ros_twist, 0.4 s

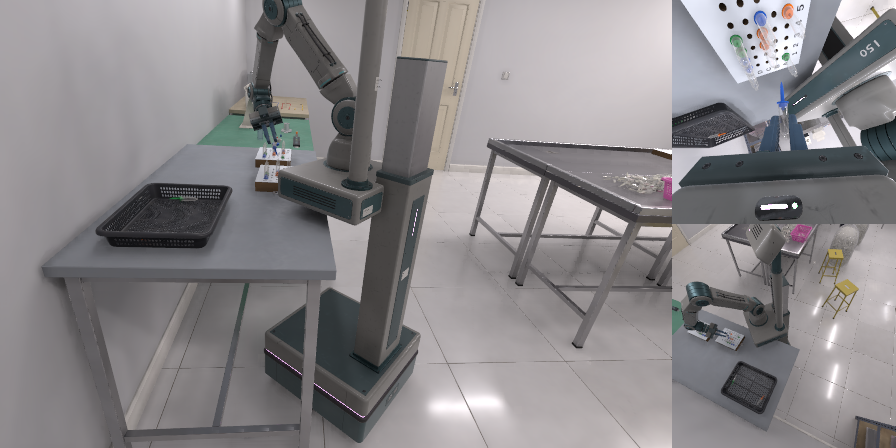R 352 66 176, -70 37 -61, -65 -69 32, 13. Base. Camera -587 969 465, 52 -74 -43, -80 -60 8

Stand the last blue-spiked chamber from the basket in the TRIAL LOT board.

twist: {linear: {x: 0.010, y: -0.201, z: -0.060}, angular: {x: 0.80, y: -0.15, z: 0.23}}
gripper: {position: 0.009}
cmd_vel: {linear: {x: 0.000, y: 0.000}, angular: {z: 0.000}}
